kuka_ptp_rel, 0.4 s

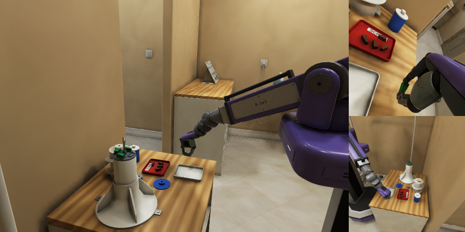R joints 35 62 26 26 -29 -39, 525 -270 59, 0 0 -100, 97 -25 0, 5, tips 15 29 122, 16 64 123, 7 33 78, -8 29 71, -16 30 62. Torso joints 700. Camera 304 723 584, 27 -91 -30, -96 -29 2

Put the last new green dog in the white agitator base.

PTP_REL {A1 -14.70, A2 6.81, A3 -12.4, A4 -36.25, A5 -4.70, A6 55.42}
GRIP(0.0)
SET_middle({middle_x 0.4, middle_y -1.2, middle_z -5.0})
SET_ring({ring_x 0.2, ring_y -1.3, ring_z -4.6})
SET_little({little_x -1.0, little_y 1.0, little_z -3.1})
